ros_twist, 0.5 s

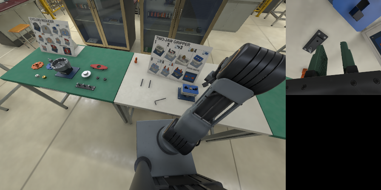R 371 -311 123, 2 -4 -100, 79 61 -1, 29. Base. Camera 7 163 661, 51 -3 -86, -5 -100 0

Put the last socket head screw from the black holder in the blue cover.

twist: {linear: {x: -0.080, y: -0.166, z: -0.091}, angular: {x: 0.04, y: 0.04, z: 0.98}}
gripper: {position: 0.030}
cmd_vel: {linear: {x: 0.000, y: 0.000}, angular: {z: 0.000}}
